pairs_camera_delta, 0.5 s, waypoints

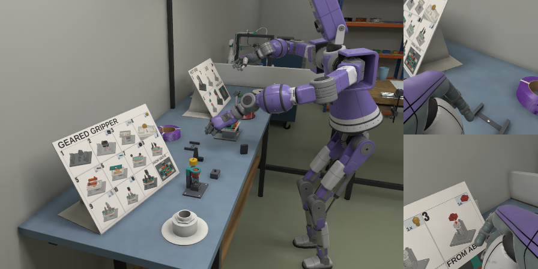R 205 -397 2033, -66 75 3, -38 -36 85, 30, tips 16 16 107, 16 78 108, 6 44 74, -10 40 66. L 44 -15 1489, -35 54 76, 81 -23 54, 18, tips 15 -24 124, 15 -70 126, 7 -43 74, -10 -40 66. Base. Camera 657, 0 -92 -39

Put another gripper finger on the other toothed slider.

R: position x=+0 y=+0 z=+0 thumb thumb_x=+0 thumb_y=+0 thumb_z=+0 index index_x=+0 index_y=+0 index_z=-1 middle middle_x=+0 middle_y=+0 middle_z=+0 ring ring_x=+0 ring_y=+0 ring_z=-1 | L: position x=-22 y=+81 z=-99 rotation rx=+4.9 ry=-33.8 rz=-7.8 grip=-1 thumb thumb_x=+0 thumb_y=+0 thumb_z=+0 index index_x=-1 index_y=+0 index_z=+0 middle middle_x=+0 middle_y=+0 middle_z=+0 ring ring_x=+0 ring_y=+0 ring_z=+0 | base forward=+0 left=+0 turn_left=+0.0
